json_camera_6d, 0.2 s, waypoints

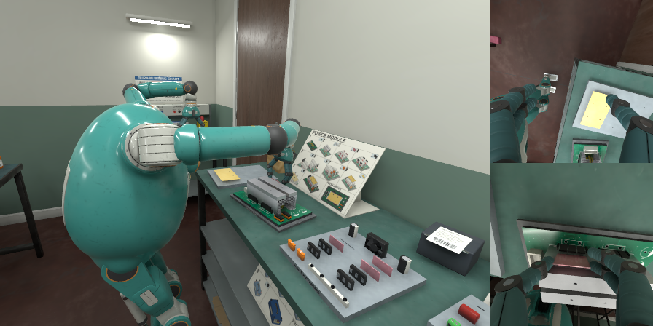R 137 73 1053, -25 96 17, 68 29 -67, 51, tips 0 -35 146, 12 32 147, -12 35 147. L -281 -151 1286, -3 95 31, 83 -14 54, 105, tips 0 62 145, 12 -61 147, -12 -61 147. Base. Camera 482, 2 -95 -31
{"right": {"position": [0.137, 0.073, 1.053], "rotation": [0.690, 0.052, 0.722, 0.681, 0.292, -0.672], "gripper": 0.051, "thumb": [0.000, -0.035, 0.146], "index": [0.012, 0.032, 0.147], "middle": [-0.012, 0.035, 0.147]}, "left": {"position": [-0.281, -0.151, 1.286], "rotation": [-0.555, -0.273, 0.786, 0.831, -0.143, 0.537], "gripper": 0.105, "thumb": [0.000, 0.062, 0.145], "index": [0.012, -0.061, 0.147], "middle": [-0.012, -0.061, 0.147]}, "base": [0.000, 0.000, 0.000]}

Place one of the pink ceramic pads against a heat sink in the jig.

{"right": {"position": [0.135, 0.079, 1.053], "rotation": [0.690, 0.052, 0.722, 0.681, 0.291, -0.672], "gripper": 0.049, "thumb": [0.000, -0.034, 0.146], "index": [0.012, 0.032, 0.147], "middle": [-0.012, 0.031, 0.147]}, "left": {"position": [-0.281, -0.151, 1.286], "rotation": [-0.555, -0.273, 0.786, 0.831, -0.144, 0.537], "gripper": 0.106, "thumb": [0.000, 0.061, 0.145], "index": [0.012, -0.061, 0.147], "middle": [-0.012, -0.061, 0.147]}, "base": [0.000, 0.000, 0.000]}
